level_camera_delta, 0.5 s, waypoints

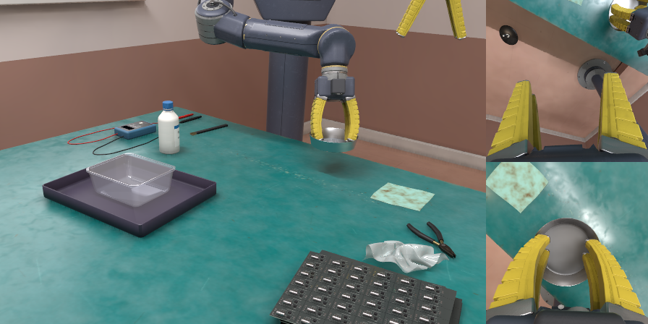R 234 381 1107, 1 93 -38, -100 0 -3, 62. L 467 141 1204, 0 100 0, -99 0 16, 110. Camera 1217, 1 37 93, 100 -2 0

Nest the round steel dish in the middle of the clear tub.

R390470460500498500503 L501500500500500500501
